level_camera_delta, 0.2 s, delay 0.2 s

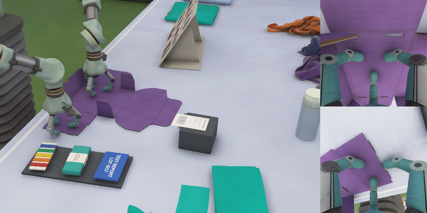R -324 854 1269, 3 100 8, -98 5 -20, 46, tips 0 -31 132, 27 15 132, -27 15 133. L -233 853 1541, 3 100 -1, 98 -2 22, 47, tips 0 31 132, 28 -16 132, -27 -16 133. Base. Camera 1656, 1 51 86, 100 -3 0

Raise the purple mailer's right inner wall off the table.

R504502509501499500499i500500500m500500500 L499515501500500499513t500500500i509493508m493498504 B500500500
